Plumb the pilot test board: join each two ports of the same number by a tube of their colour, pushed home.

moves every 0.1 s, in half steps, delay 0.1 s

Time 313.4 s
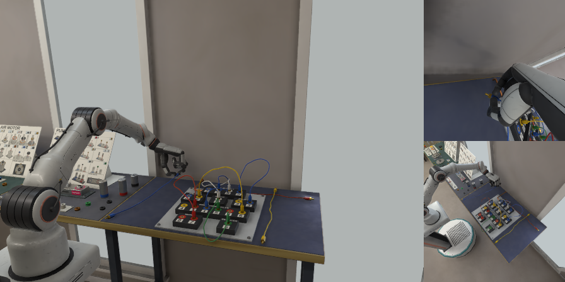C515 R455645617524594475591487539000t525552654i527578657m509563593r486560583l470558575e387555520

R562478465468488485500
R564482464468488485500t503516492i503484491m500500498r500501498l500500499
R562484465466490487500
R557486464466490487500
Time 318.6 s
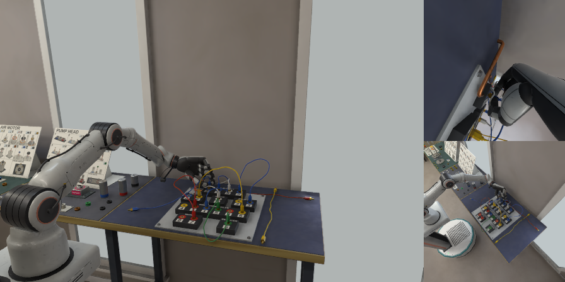C515 R494647587560536428575507566000t523553655i526579657m509563594r486559583l469557575e399569524

R501486496525502517500t501491501i499509500r500500506l501500505
R504480493531502519500i500504500m500499505r500500503l500500502
R504480491532502521500t500499500i500500501m500500502l500500502
R504478493532502523500t500501500i500498500
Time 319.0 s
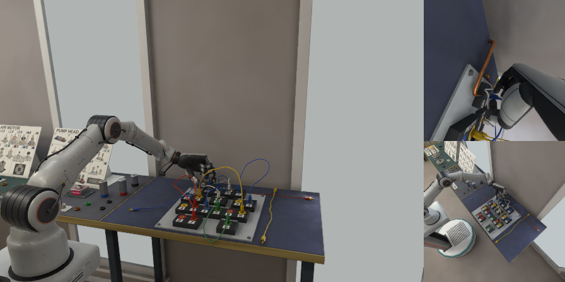C515 R494645587555551434575504566010t524544655i525589656m509561604r486557593l470555584e400561520

R503478495532502521500t500502500
R503480493527502518500
R503484493522500515500
R503488495514500509500
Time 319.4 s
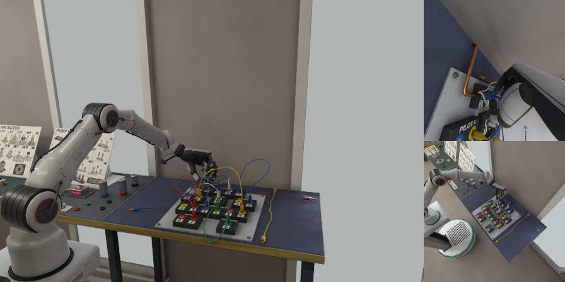C515 R494643587545572447575501566008t525546655i525588656m509561605r486557594l469555585e401549511

R501492498507500504500
R500496498
hold
hold
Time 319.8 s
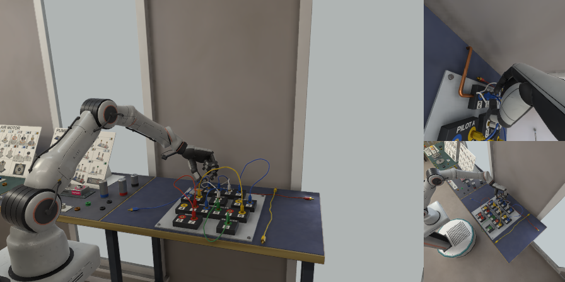C515 R494641587542578453575500566007t525546655i525588656m509561605r486557594l469555585e402546508

hold
Rt500504500i501495500
R500496498
Ri500495500
Rt500503500i500495500
R500502498t500503500i500495500
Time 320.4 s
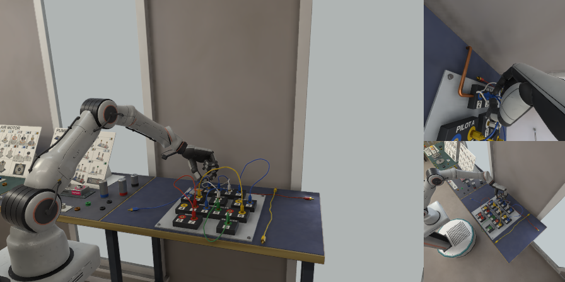C515 R494641587542578453575500566002t525549655i526583657m509561605r486557594l469555585e402546508

R500506498t500503500i501495500
R499508496t500504500i501495500
R497506497t500504500i501495500
R497506497t500504500i500495500
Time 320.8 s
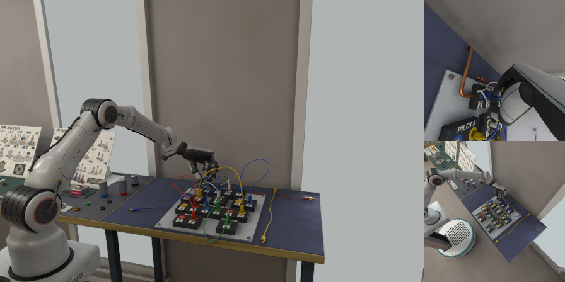C515 R494642587542578453575500566000t525553655i527578657m509561605r486557594l469555585e402546509

R495510497t500504499i500495499
R497516495t500505500i500495499
R497522495t500500499i501495499
R496528493t501506497i501495497m500501500l501500499
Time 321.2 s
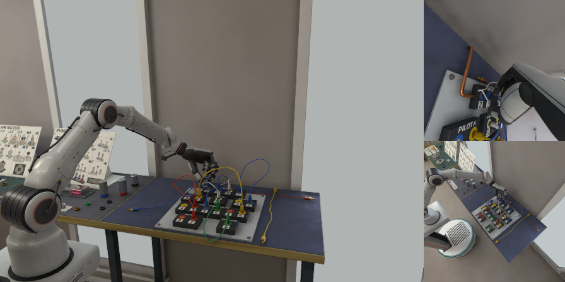C515 R494642587542578453575499566000t524555655i526575657m509561605r486557594l469555585e402546509

R496534491t503519489i504483489m500501497r500500497l501501497
R498532490t505530482i506474481m500500495r500500496l501501496
R497536488t505533479i507470479r500500496l501501496
Rm500500495r500500496l501501496
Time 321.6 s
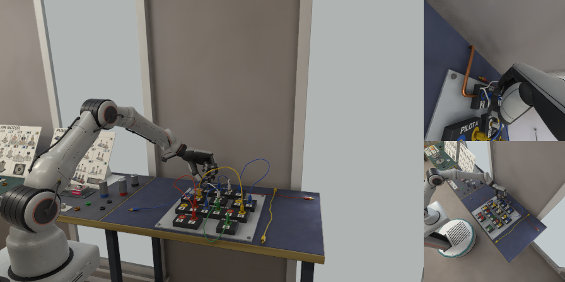C515 R494644586542578453575499566000t525557653i527574654m509562602r486557591l470556582e402546509

Rm500500496r500500496
Rm500500496r500501496l500501497
Rm500500496r500501496l500501497
Rt505530481i507471480
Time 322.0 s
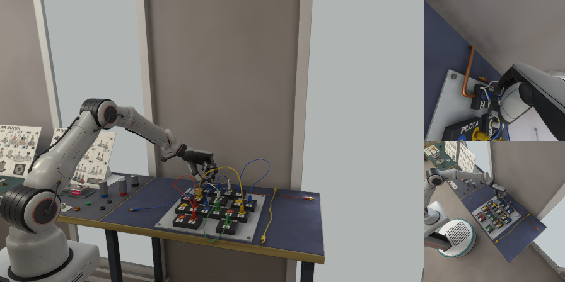C515 R494644586542578454575498566000t525558653i527574654m509562597r486557586l470557578e402546509

R496522493t503521487i504480487m500500501r500500501l501499500
R499512496t501501497i501499497m500498505r500499503l501498505
R500504498t499487502i498514502m499500511r500499509l500499505
R498498499t499485503i497516503l500499504
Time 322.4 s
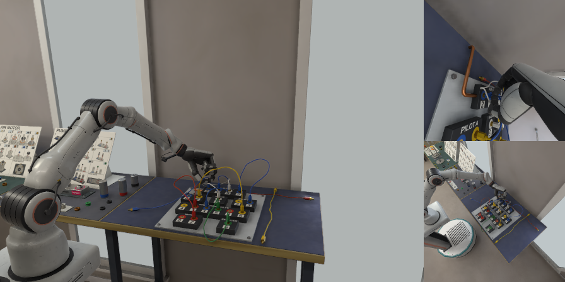C515 R494644586542578453575499566000t525558653i527575654m509561597r486557586l470557577e402546509

R498496499t499484504i497517504r499501505l500500502
R498492499t500493501i498508502r499500502l500500502
R493476506502500500500t500499499i500501500r500500501l500500503
R487458513505496497500t500502499i500497499
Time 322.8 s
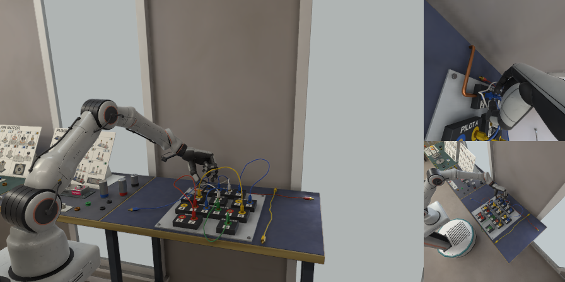C515 R494644586542578453575500566015t524541656i524593657m508562605r486557593l469556582e402546509

R483438516515490492500
R485434514520486491500
R491456506513490495500t500501500
R496486501
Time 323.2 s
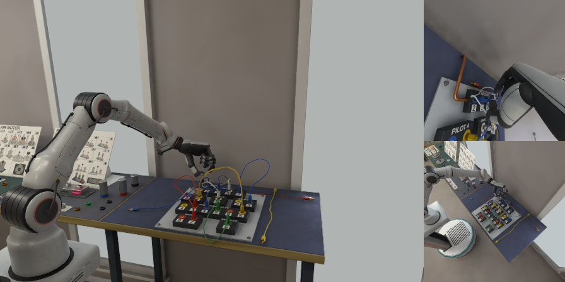C515 R491632590548579463570490570012t524543655i524591657m508562605r486557594l469556584e398539503

hold
hold
R496478499514490497500
R490460500527480492500
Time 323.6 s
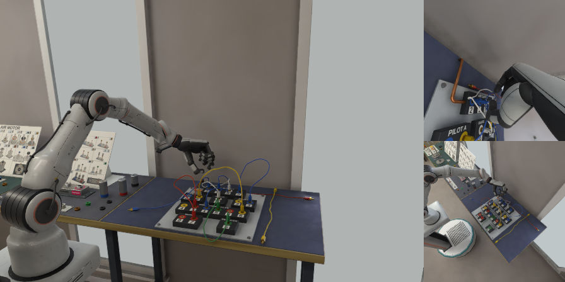C515 R491631591549580465569489571011t524544655i524591657m508562605r486557594l469556584e397537502

R482454500531476493500
R472466503528476496500
R460476505525474500500
R448482506523474503500
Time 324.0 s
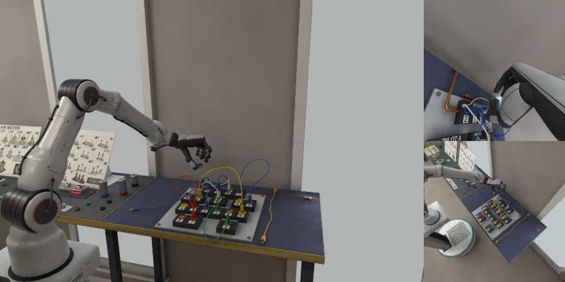C515 R488623593557581490556470577011t524544655i524591657m508562605r486557594l469556584e393528491

R434492501520474508500
R425504495515474511500
R425514487511476512500
R426520481507478513500
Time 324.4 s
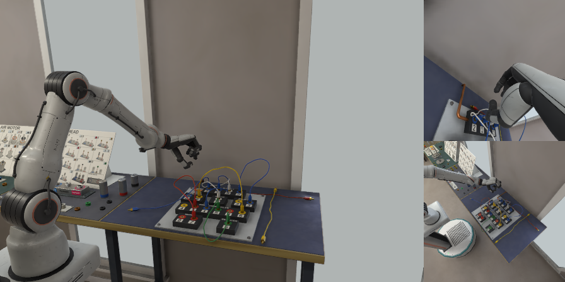C515 R474621595554583513541460582011t524544655i524591657m508562605r486557594l469556584e389521482

R430526475506478515500
R438528471504480516500
R441530469501480514500
R443528466501480514500
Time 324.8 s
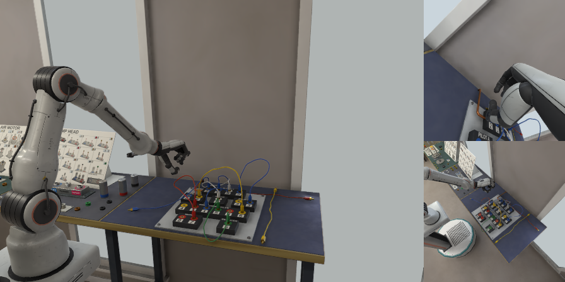C515 R458627592544587524531460586011t524544655i524591657m508562605r486557594l469556584e386518475

R444530464500482516500
R444530464500480516500
R446530463498480517500
R447532459496478519500
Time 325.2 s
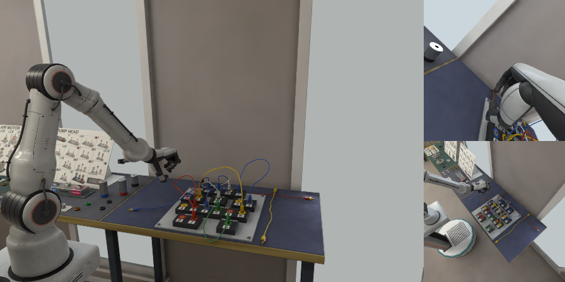C515 R445633585531590530522462590011t524544655i524591657m508562605r486557594l469556584e384516470

R449530459496478519500
R453528456494478520500
R455526457492476520500
R459524456491474523500
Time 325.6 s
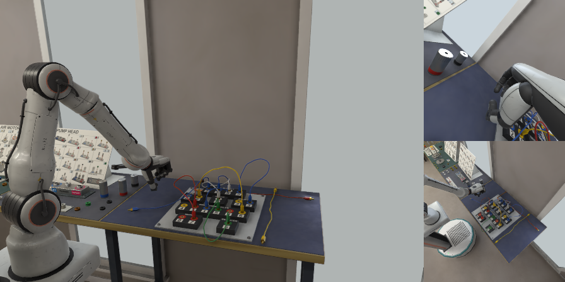C515 R433640576515594531512467594011t524544655i524591657m508562605r486557594l469556584e384515466

R462522453488472526500
R468518452484472526500
R475512455482474527500
R482506457481474525500
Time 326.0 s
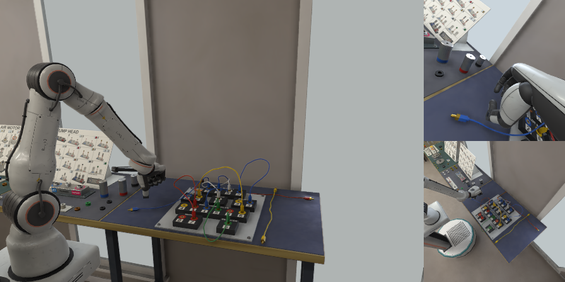C515 R424645566493597524498476597011t524544655i524591657m508562605r486557594l469556584e387516466

R486506460479474525500i500499500
R491508463479478523500
R497514468480480519500
R499514478485486514500
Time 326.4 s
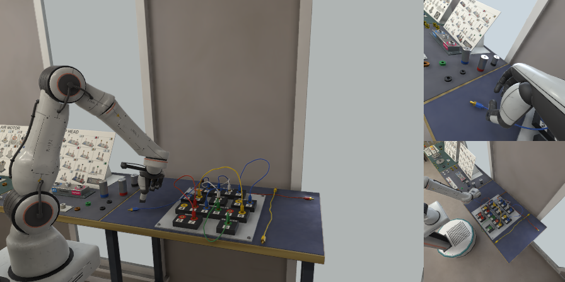C515 R419647556474596507484489598011t524544655i525591657m508562605r486557594l469556584e394518469

R500508490492492508500
hold
R500498498
hold
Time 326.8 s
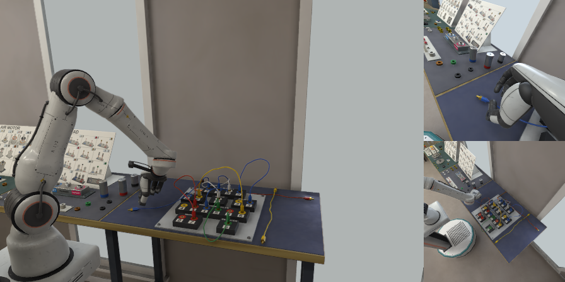C515 R419649552467594497477495597011t524544655i525591657m508562605r486557594l469556584e398521473

hold
R489508496
R480518494500498500500
R474526494
R474528494500498500500
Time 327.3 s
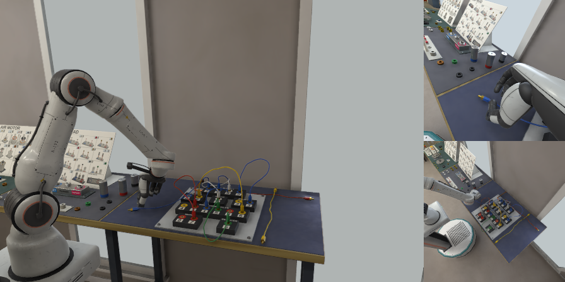C515 R417651552467594497477495597011t524544655i525591657m508562605r486557594l469556584e398521473

R476528495500498500500
R482526494
R491522496
R495516497
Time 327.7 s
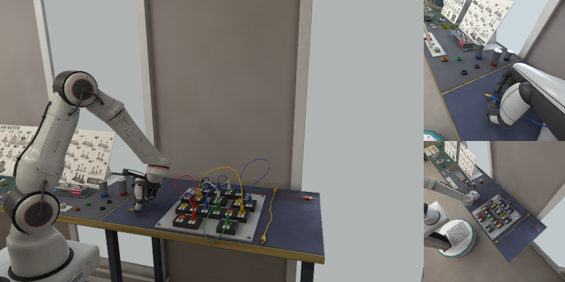C515 R412657551467594496475495597011t524544655i525591657m508562605r486557594l469556584e399522475

hold
hold
hold
Rt500502500i500497500
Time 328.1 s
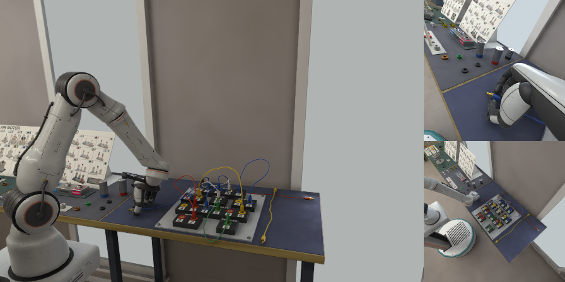C515 R412660551467594497475495597011t524544655i525591657m508562605r486557594l469556584e400523476

Rt500504500i500495500
Ri501494500
Rt500503500i501494499
Rt500502500i501494499
Rt500502500i500494500
